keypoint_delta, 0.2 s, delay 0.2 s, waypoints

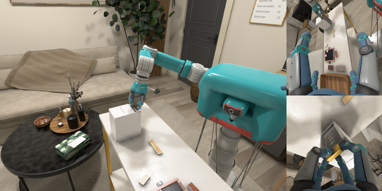R -34 438 698, -22 97 -12, -86 -25 -45, 7, tips 0 -12 122, 26 0 122, 0 9 122, -25 0 122. L 435 250 380, -67 61 42, 56 5 83, 126, tips 0 73 123, 73 0 123, 0 -73 123, -73 0 123. Base. Camera 599, 1 48 88, 100 -1 0

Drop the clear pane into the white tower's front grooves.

R504501502498501499486495493t500496500i504500500m500504500r496500500 L500501500 B500500500
